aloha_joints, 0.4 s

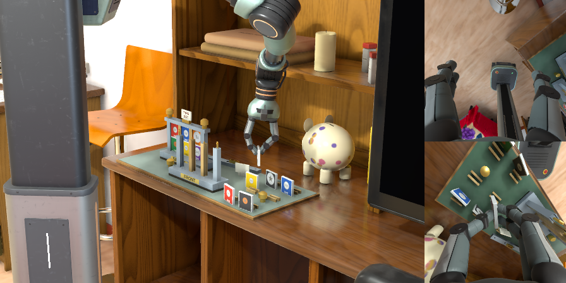R joints -35 62 97 66 -60 -90, 265 -490 141, -4 11 -99, -4 99 11, 0, tips 0 -9 145, 12 8 147, -12 8 147. L joints 37 -9 68 -7 -106 93, 599 163 285, 0 0 -100, 0 -100 0, 126, tips 0 75 145, 12 -74 147, -12 -74 147. Torso joints 945. Base. Camera -1648 -490 741, 95 7 -29, 7 -100 0
[0.653, -0.158, 1.195, -0.131, -1.852, 1.631, 1.00, 0.000, 0.075, 0.145, 0.012, -0.074, 0.147, -0.012, -0.074, 0.147, -0.605, 1.079, 1.686, 1.144, -1.049, -1.563, 0.00, 0.000, -0.009, 0.145, 0.012, 0.008, 0.147, -0.012, 0.008, 0.147, 0.945, 0.000, 0.000, 0.000]

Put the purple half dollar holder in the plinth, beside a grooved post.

[0.652, -0.158, 1.197, -0.131, -1.852, 1.631, 1.00, 0.000, 0.075, 0.145, 0.012, -0.074, 0.147, -0.012, -0.074, 0.147, -0.519, 0.982, 1.913, 0.928, -1.192, -1.023, 0.00, 0.000, 0.020, 0.126, 0.012, -0.016, 0.133, -0.012, -0.016, 0.133, 0.945, 0.000, 0.000, 0.000]
